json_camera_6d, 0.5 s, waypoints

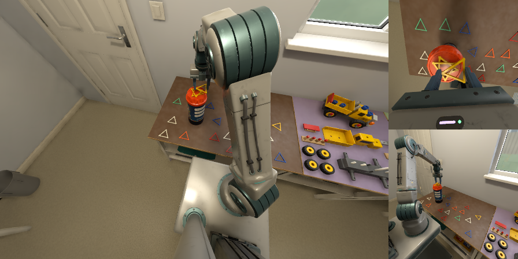R 37 -226 690, 1 49 87, 100 1 -2, 56. Base. Camera 1538, 0 -49 -87
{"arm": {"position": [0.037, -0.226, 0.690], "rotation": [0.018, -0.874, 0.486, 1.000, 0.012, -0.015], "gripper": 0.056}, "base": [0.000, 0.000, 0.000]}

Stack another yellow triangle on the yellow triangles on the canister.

{"arm": {"position": [0.005, -0.224, 0.690], "rotation": [0.005, -0.874, 0.486, 1.000, 0.005, -0.002], "gripper": 0.046}, "base": [0.000, 0.000, 0.000]}
